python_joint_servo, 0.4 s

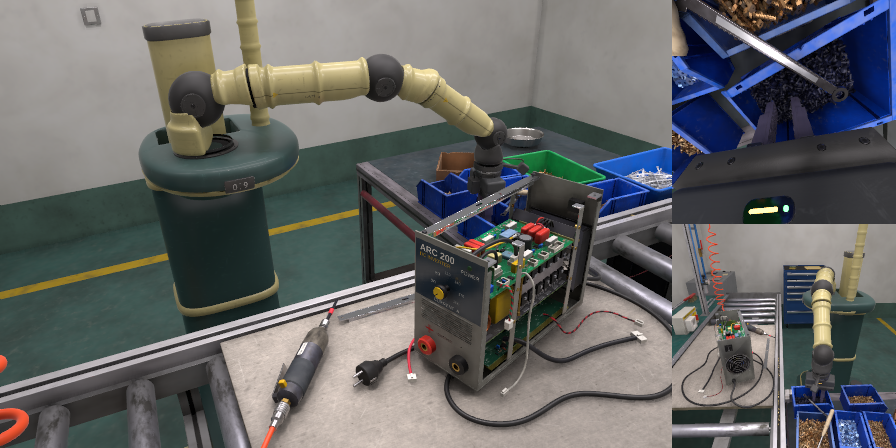R joints -73 83 12 46 -15 53 7, 197 644 52, -1 0 -100, 98 -22 -1, 21. Torso joints 780. Camera 1179 -112 670, -84 30 -46, 37 93 -6
arm.servo_j([-1.283, 1.449, 0.217, 0.795, -0.263, 0.919, 0.119])
arm.gripper.move(0.021)
torso.move(0.780)

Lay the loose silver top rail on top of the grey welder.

arm.servo_j([-1.263, 1.307, 0.220, 0.928, -0.258, 0.930, 0.124])
